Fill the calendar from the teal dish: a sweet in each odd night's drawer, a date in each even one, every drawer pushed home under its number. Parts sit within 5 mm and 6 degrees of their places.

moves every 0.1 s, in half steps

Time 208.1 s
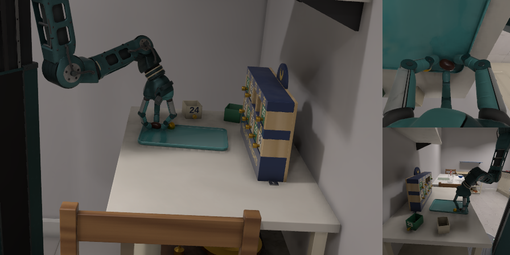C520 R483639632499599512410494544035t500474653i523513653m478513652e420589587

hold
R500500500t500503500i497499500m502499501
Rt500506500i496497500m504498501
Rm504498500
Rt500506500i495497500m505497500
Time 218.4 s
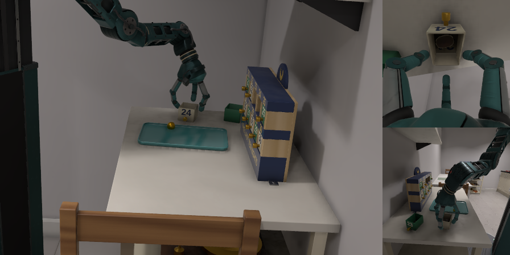C520 R509633674504599517426492567073t500453653i540523652m465520652e452562626

R500490500m496502501
R500478500
R499462497
R499452497500496500500
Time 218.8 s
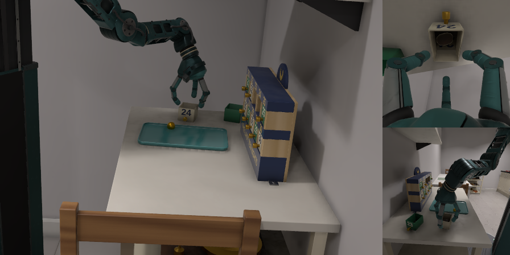C520 R509629674504599516426492567074t500454652i540523652m461522652e451563626

R498464487499476496500
R494486473497452490500
R490500461496434488500
R491500457498428487500
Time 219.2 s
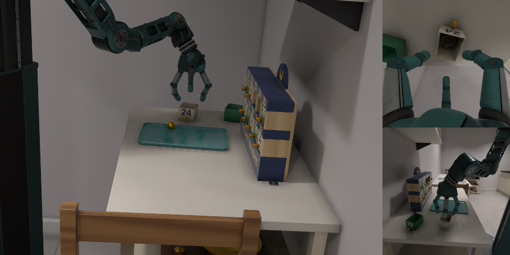C520 R508625669504599516410497543074t500454652i540523652m461522652e446572618

R491502453501426485500
R491502453501426485500
R491502457503434486500
R493502464504444489500
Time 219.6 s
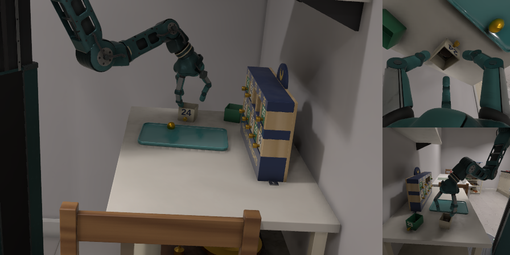C520 R506625660505598519400506494074t500454652i540523652m461522652e438581604

R494504475503458492500
R498502482502472494500
R499500491501486498500
R499500496500494500500
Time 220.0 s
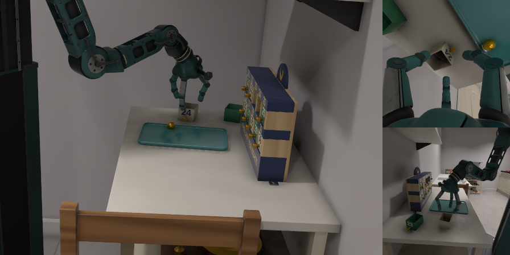C520 R505625656505597522405511472074t500454652i540523652m461522652e435584598

hold
hold
hold
R498520499
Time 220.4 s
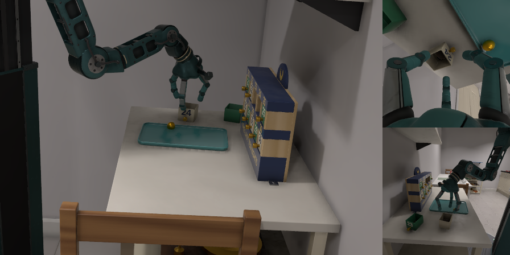C520 R505625656505598522405511471074t500454652i540523652m461522652e435584598

R499540497500498500500
R499548497
R500538500
R500526500
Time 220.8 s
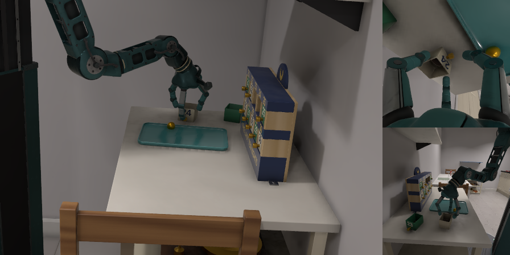C520 R505634656504598522405511470074t500454652i540523652m461522652e435584597

R500516500
hold
R500502500
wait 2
Rt500506500i495497500m504498500
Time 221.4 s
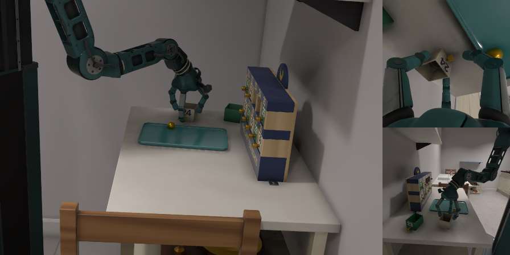C520 R505635656504598522405511470074t500455652i540523652m461522652e434584597

Rt500511500i490494500
Rt500505500i495497500m504497500
Rt500500499i496497500m501500500
Rt500503499i497498499m505497499
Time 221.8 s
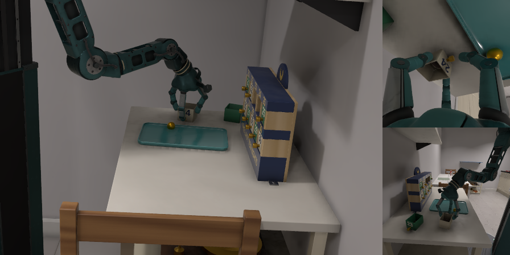C520 R505635656504598522405511470063t500460652i532519652m464521653e434584597

Rt500510498i491495497m511494497
Rt500515497i485492495m517490495
Ri487492496m517490495
R500492500t500515496i491495497m519489494
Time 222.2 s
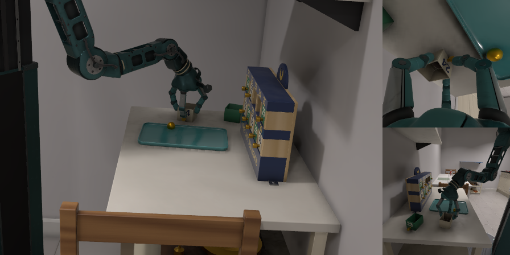C520 R505635656504598522405511470049t500463652i518510648m465520652e434584597

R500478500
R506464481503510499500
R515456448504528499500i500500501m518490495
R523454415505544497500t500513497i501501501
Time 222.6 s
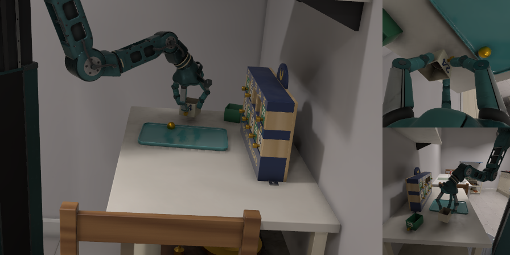C520 R507628650508597523402512483047t500463652i516509648m465520652e433585595

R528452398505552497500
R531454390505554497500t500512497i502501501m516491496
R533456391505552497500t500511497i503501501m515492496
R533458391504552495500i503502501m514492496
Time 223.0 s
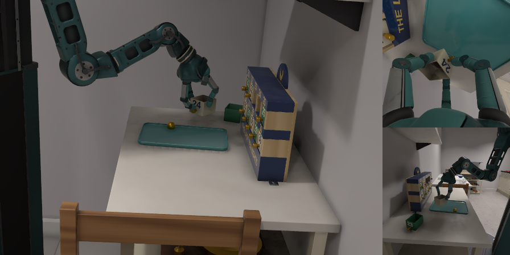C520 R514618627518596522403514520049t500463652i518511649m465520652e431587589

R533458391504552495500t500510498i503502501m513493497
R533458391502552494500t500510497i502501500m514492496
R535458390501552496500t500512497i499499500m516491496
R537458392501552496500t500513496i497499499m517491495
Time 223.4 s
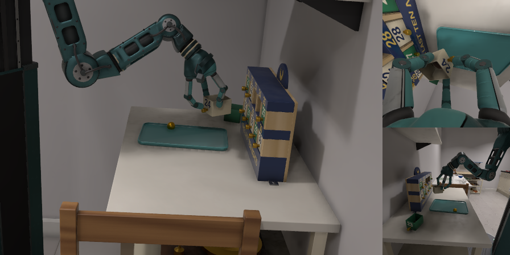C520 R521610605529594516417516554050t500463652i520511649m465520652e432587586

R537460392502552494500i497498499m517490495
R537462398500550494500
R535466408500546494500i500500499m516491496
R531472428499538496500
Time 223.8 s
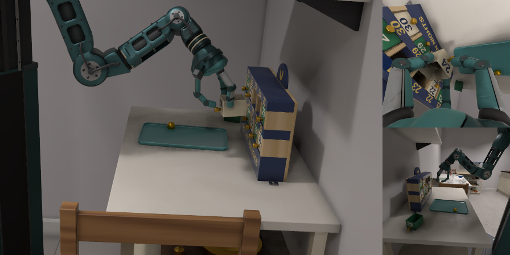C520 R528602584536593506441518579048t500463652i517510648m465520652e439585584

R523480451499528497500t500511497i502501501m515492496
R515488474499518497500t500512497i501500501m516491496
R508494488t500513497i499499500m518490495
R501498496498504499500
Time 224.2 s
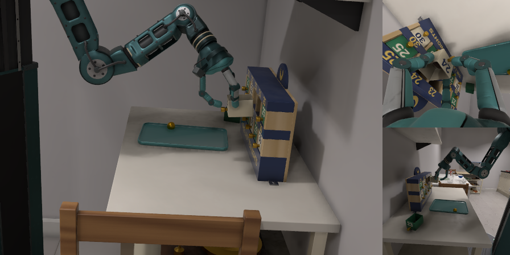C520 R531600579538592502450519585049t500463652i518510648m465520652e444583584

hold
R500500500500500500500t500511497i501501501m516492496
Rt500510497i503502501m515493496
Rt500509498m513493497
